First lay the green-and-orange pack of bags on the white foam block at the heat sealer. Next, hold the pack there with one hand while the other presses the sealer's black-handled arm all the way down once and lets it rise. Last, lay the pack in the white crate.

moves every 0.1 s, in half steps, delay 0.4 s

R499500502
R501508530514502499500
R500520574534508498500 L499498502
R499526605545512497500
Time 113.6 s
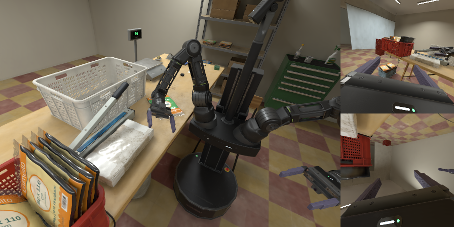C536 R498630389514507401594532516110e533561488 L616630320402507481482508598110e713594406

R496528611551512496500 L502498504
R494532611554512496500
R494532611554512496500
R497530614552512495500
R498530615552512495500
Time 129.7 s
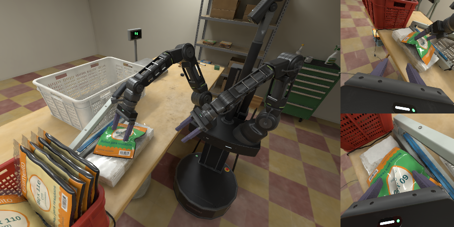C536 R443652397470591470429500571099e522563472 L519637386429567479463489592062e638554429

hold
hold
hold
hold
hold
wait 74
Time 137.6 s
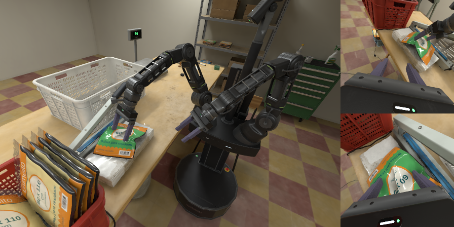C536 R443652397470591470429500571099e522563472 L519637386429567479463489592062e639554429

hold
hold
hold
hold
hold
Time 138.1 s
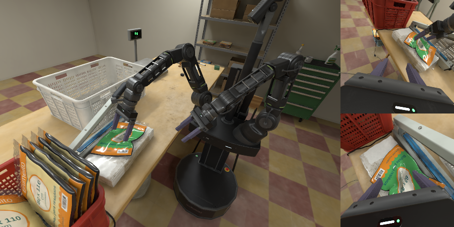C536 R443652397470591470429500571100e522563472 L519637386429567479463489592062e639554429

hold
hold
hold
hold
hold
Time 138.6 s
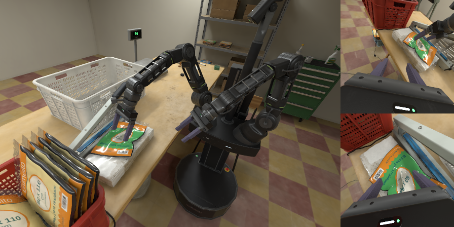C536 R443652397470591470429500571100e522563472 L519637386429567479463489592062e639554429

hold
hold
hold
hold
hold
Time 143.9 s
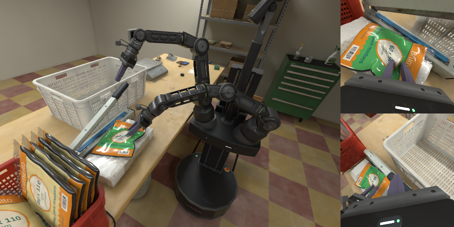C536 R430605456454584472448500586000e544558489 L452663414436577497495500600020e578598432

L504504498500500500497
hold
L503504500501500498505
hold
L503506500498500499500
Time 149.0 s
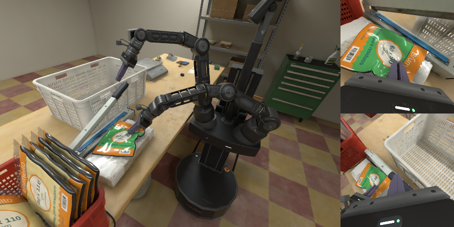C536 R431604456453584472448500586000e545557489 L452663414436576497495500600005e578598432

R506544508
R510552516
R511566520
R513578522
R513582519
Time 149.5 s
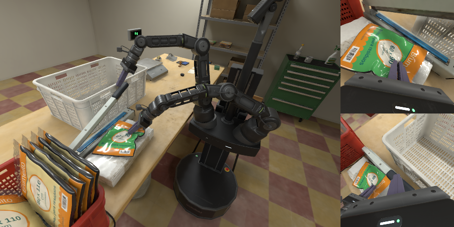C536 R431614455454584472448500586000e546558489 L452663414436576497495500600005e578598432

R511582518
R509578514
R509572511
R508560507
R506548505
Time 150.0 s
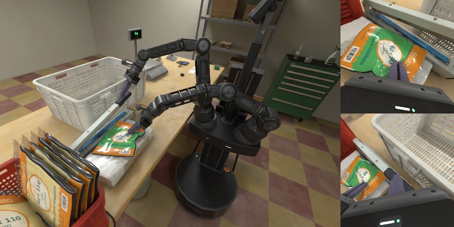C536 R433633461453583472448500586000e547558491 L452663414436576496495500600005e578598432

R506536502
R506526502
R504516501
hold
R504510501
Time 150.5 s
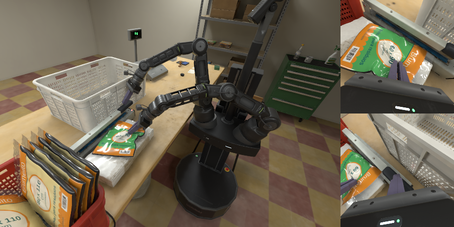C536 R434648463452583472448500586000e544558491 L452663414436576496495500600005e578598432

hold
hold
hold
hold
hold
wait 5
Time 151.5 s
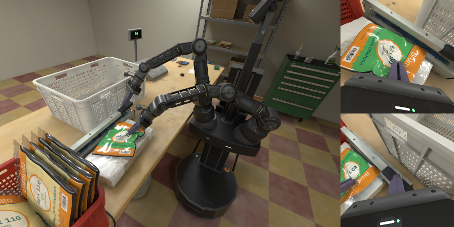C536 R434650463452583472448500586000e543558491 L452663414436576496495500600005e578598432

hold
hold
hold
hold
hold
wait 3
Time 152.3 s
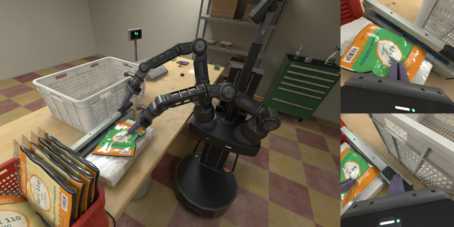C536 R434650463452583472448500586000e543558491 L452663414435576496495500600005e578598432

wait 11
R504482498
R503452497
R499428492
R496418486
R494414482
R493414478
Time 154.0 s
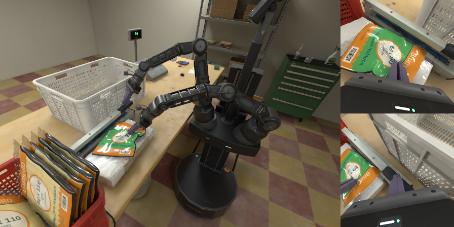C536 R434646463453584472448500586000e544558491 L452663414435576496495500600004e578598432

R490416475
R490420472 L503506503501500498540
R494420482
R502426486499498502533 L503504503
R518454458500488500500 L503500503
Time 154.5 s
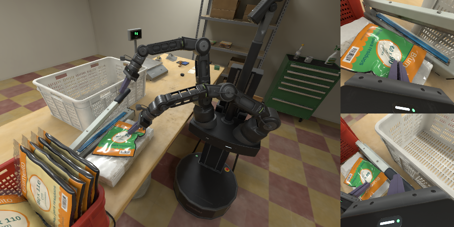C536 R432623459454584472448500586000e547558491 L452663413435576496495500600004e578598432

R536486422501478498540 L508490499
R543504405504472498540 L525462493
R544508403504472498540 L547432483500500500511
R540518408503472497540 L569426472500496503500
R533532410504470495540 L585438466502492504506
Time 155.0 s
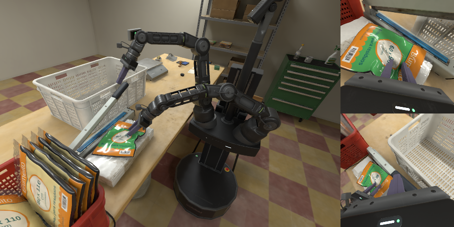C536 R433607449456584470443500582000e546558490 L452663414436577497495500600033e578598432

R520546416505468497540 L603456457503486505500
R512558423504466498540 L614470451505482507506
R505568430503466497540 L620476450505480507500
R498576438503468497540 L620478450503480505505
R495580442503470497537 L620478450503480505500
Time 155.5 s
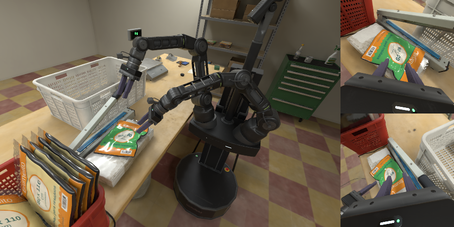C536 R443613424468587463423498563041e542558487 L468647407434575495491499600054e590579433

R495580442503470497500 L621476449503480508506
R493580444504470498500 L621476449503480508500
R494574449504474498500 L611480451503480505500e593480506
R497544470500484500500 L567490471503488503500e552492513
R499512492 L523496491e512500510
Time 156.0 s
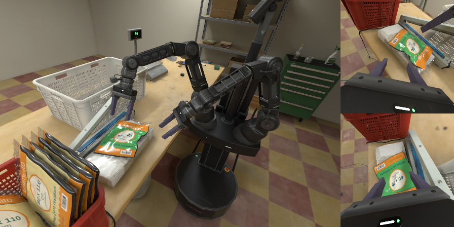C536 R443634405484590459407500536086e528561477 L501640393430569485473493596070e618560431

Le496502510
hold
hold
hold
hold
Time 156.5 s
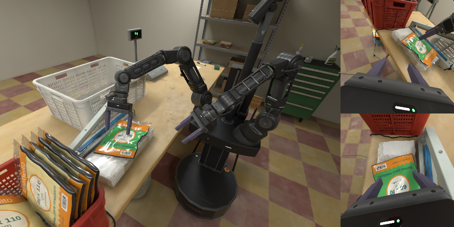C536 R441647396491591458402500521100e518566468 L519637386428567480464489593071e638555429

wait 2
R517520517500508500500
R529546531500514500500
R524560524500510500500
R511564509
R502556501
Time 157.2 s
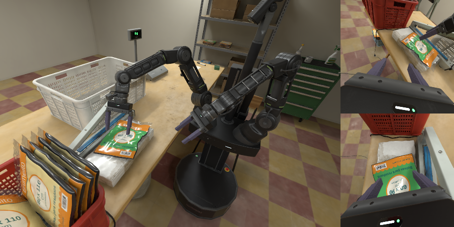C536 R441646396491590458402500521100e518566468 L519637385429567479463490592071e638555430

R502538501
R504518501
hold
hold
R504502501500500500490
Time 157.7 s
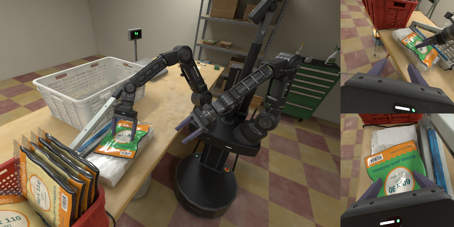C536 R445662400489591459404500528101e518566470 L519637385429567479463490592071e638555430

R504502501502500501490
R502502501503500500490
R502502501501500498500
R502502501500500500490
R504502501500500500490
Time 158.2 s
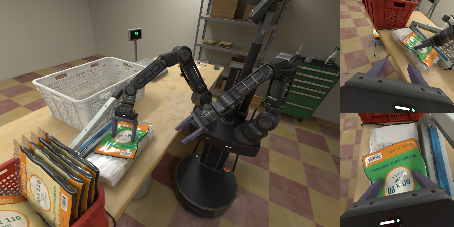C536 R445664400488590459404500528100e518566469 L519637386429567479463490592071e638555430

R504502501500500500490
R504502501500500500490
R504502501501500498490
R502502501501500498490
R502502501500500500490
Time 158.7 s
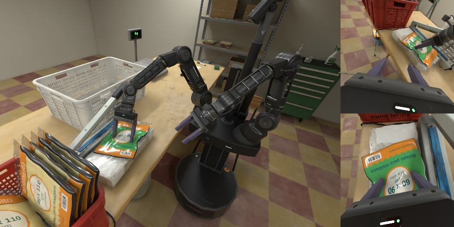C536 R445664400488590459404500528090e518566469 L519637386429567479463490592071e638555430

R504502501500500500490
R504502501501500498490
R504502501501500498490
R504502501500500500490
R504502501500500500490
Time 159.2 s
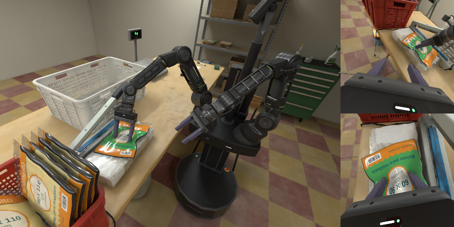C536 R445664400488590459404500528072e518566469 L519637386429567479463490592071e638555430

R504502501501500498490
R503502500501500498490
R503502500500498500490
R504502501500498500490
R504502501500500500490
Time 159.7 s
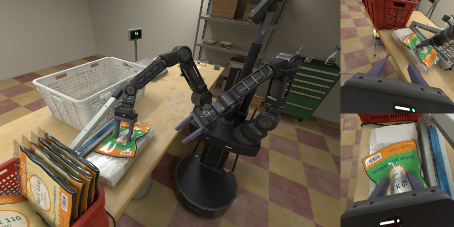C536 R445664400488590459404500528061e518566469 L519637386429567479463490592071e638555430

R504502501501500498490
R504502501501500498490
R503502500500500500490
R503502500500500500490
R506502500501500498490
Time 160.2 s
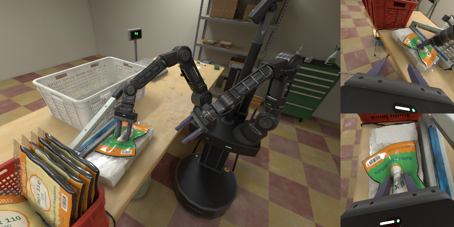C536 R445664400488590459404500528038e518566469 L519637386429567479463490592071e638555430

R506502500501498498490
R506502500500498500491
R504502501500500500500
R504502501500500500497
hold
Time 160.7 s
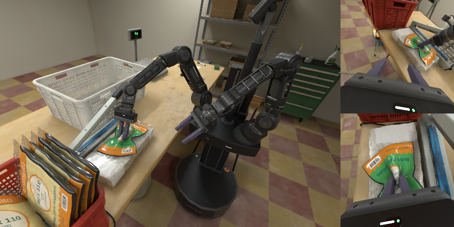C536 R445664400488591459404500528015e518566469 L519637386429567479463490592071e638555430

hold
R503502500501500498500
hold
R506502500501500498508
hold
hold
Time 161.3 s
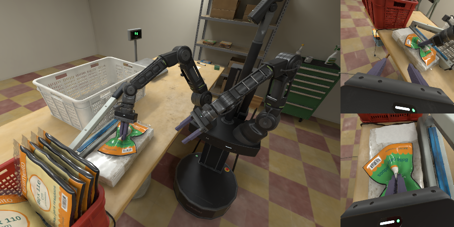C536 R445664400487590459404499528006e518566469 L519637386429567479463490592071e638555430

hold
hold
hold
hold
hold
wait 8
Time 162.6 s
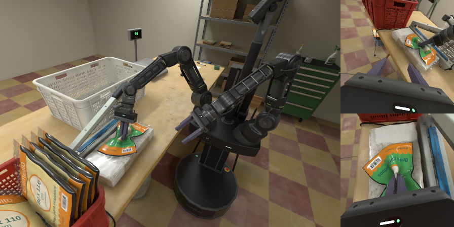C536 R445664400488591460404500528006e518566469 L519637386429567479463490592071e638555430

hold
hold
hold
hold
hold
R506502500
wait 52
R507498501
R507480501
R506456500499498502500
R500424497494498516500
R497398497489496528500
R496386499487496534500
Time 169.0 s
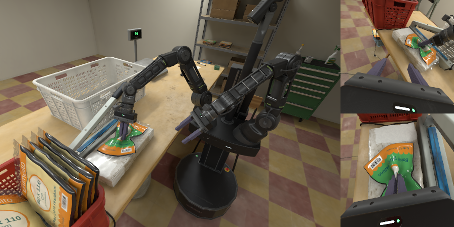C536 R445664400488591460404500528006e518566469 L519637385429567479463490592071e638555430

R496388499487496534500
R494390500487496534500
R493390508488496532500
R490386521497500531500
R487384534508504531500e550492519
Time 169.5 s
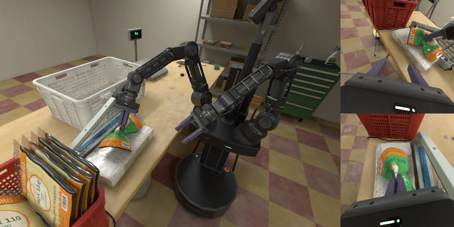C536 R444643400474584453405485527006e529560478 L519637385429567479463490592071e638555430

R483382544515508529500e546492508
R478382553518510529500
R476384558518510529500
R476388564519510530500
R474396576521512531500
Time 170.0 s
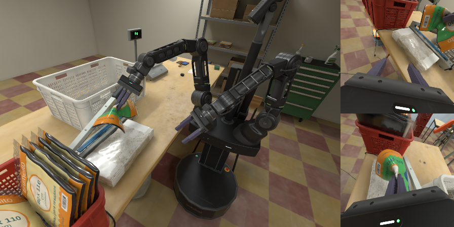C536 R441612404451570449413458526005e544558488 L519637386429567479463490592071e638555430

R469408587522514530500
R466428600518516519500
R464448612513518509500
R463470619513518503500
R462486620511518502500
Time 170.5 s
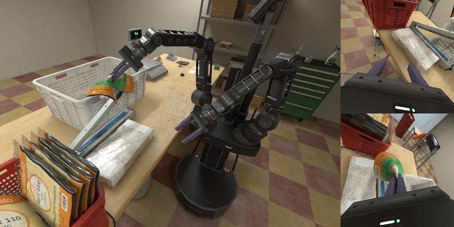C536 R434582421428561466431432524005e552557489 L519637386429567479463490592071e637555430

R462498620510518501500
R463502622510518501500
R465502623511518502500
R463502622511518502500
R463504622510518501500
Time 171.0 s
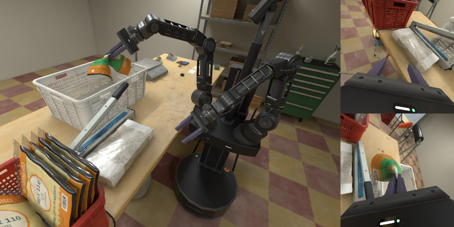C536 R423570452419558487441423523006e553557490 L519637386429567479463490592071e638555430

R463504622510518501500
R464506620511518502500
R464512617513518501500
R467532612511518499500
R471552597508518494500
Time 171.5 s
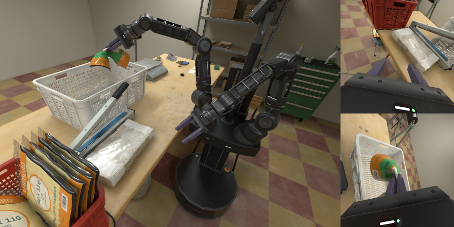C536 R411572486419558505445421526006e547557489 L519637386429567479463490592071e638555430

R478568571500512484500
R488582545491506474500
R495594524488504468500
R498606511486504467500
R499612504486502467500
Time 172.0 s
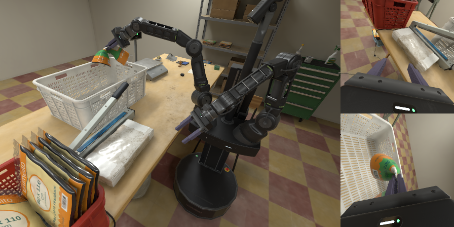C536 R401580517423559524447420527006e535560486 L519637386429567479463490592071e638555430

R502616501486502467500
R504616501488502465500
R506614500488502468500
R506608500490502475500
R507598498493502483500
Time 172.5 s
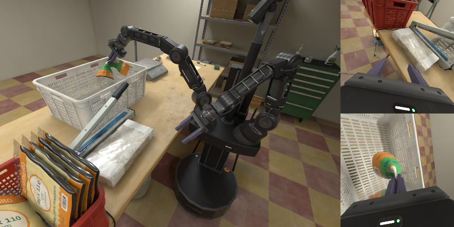C536 R398608525445581519428442537005e514570482 L519637386429567479463490592071e638555430

R510588495497500492500
R511584496498500496500
R511580496
R508576497500500497500
R507562498
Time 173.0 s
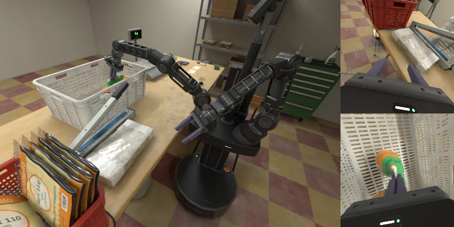C536 R399639525468594511416467543005e498586485 L519637386429567479463490592071e638555430

R506548500
R503524500
hold
R503498500
hold
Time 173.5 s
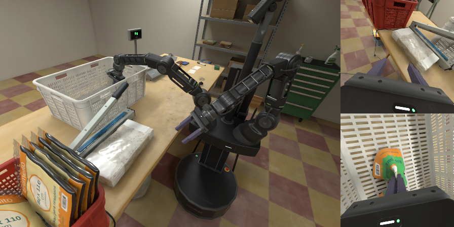C536 R400662524471595510415470544005e497587483 L519637386429567479463490592071e638555430

hold
hold
hold
hold
hold
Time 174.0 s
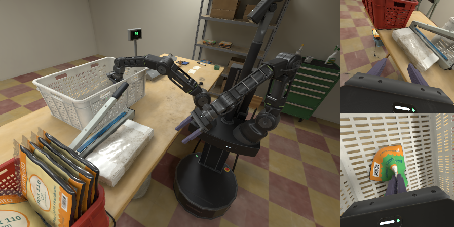C536 R400665524471595510415470543005e497587483 L519637386429567479463490592071e638555430

R503496500500500500539
hold
hold
hold
hold
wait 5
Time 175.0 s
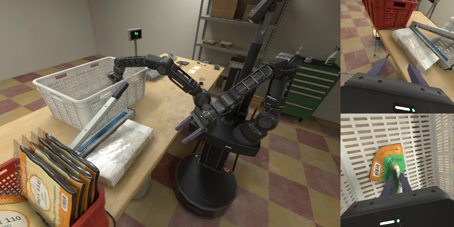C536 R400665524471595510415470544027e497587483 L519637386429567479463490592071e638555430

R503496500
R503494500
R503492500
R503490500
R500470500
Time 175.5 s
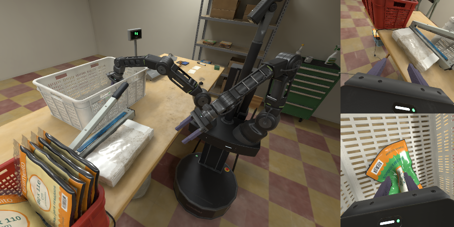C536 R400665524471595510415470543044e497587483 L519637386429567479463490592071e638555430

R500438500500500503500
R502416501
R499408502
R499410502502500501500
R500412500
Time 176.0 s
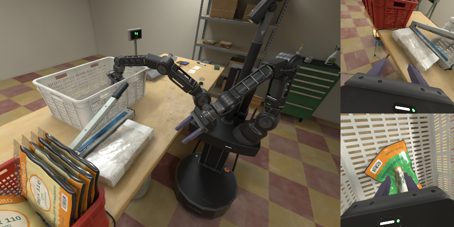C536 R400662524471595510415470543044e497587483 L519637386429567479463490592071e638555430

R501408498502500507500
R503406500505500515500
R507402498507500519500
R511400494507498522500
R522406487507498519511
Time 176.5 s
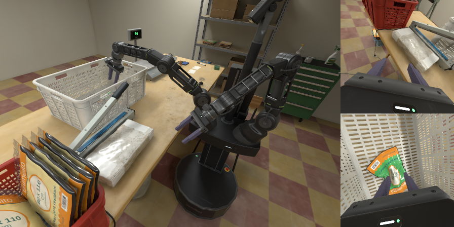C536 R400638524469594511416468543044e498586485 L519637386429567479463490592071e638555430

R538414480507498517500
R555428473505498512529
R569442467501500508500
R575452462500500506540
R578458459502498504500
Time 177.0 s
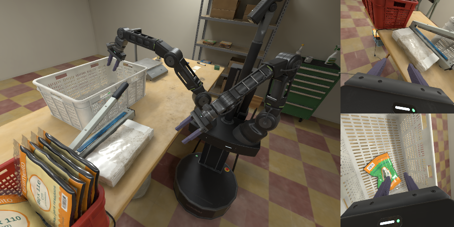C536 R402611523453587516422451540044e510573482 L519637386429567479463490592071e638555430

R562468469500498503500
R530484484
R507498495
hold
hold
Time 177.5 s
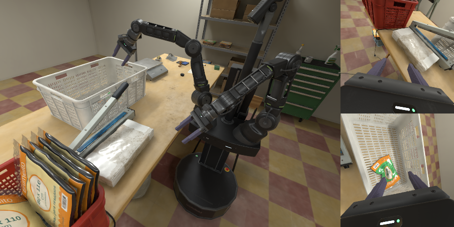C536 R420596514445582517427443537077e538559488 L519637386429567479463490592071e638555430

hold
hold
hold
hold
hold
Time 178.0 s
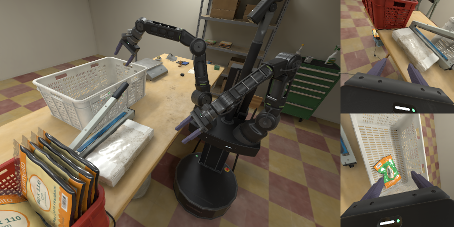C536 R423594512445582517427443538090e542558489 L519637386429567479463490592071e638555430

hold
hold
hold
hold
hold
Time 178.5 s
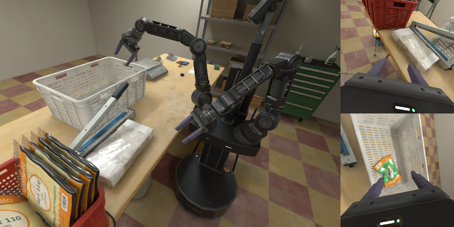C536 R423594512445582517427443538090e542558489 L519637386429567479463490592071e638555430

hold
hold
hold
hold
hold
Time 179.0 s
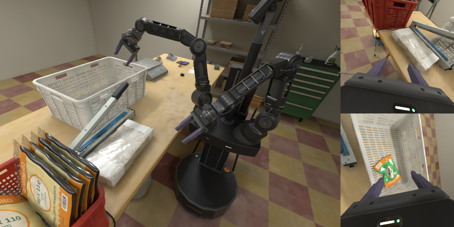C536 R423594512445582517427443538090e542558489 L519637386429567479463490592071e638555430

done
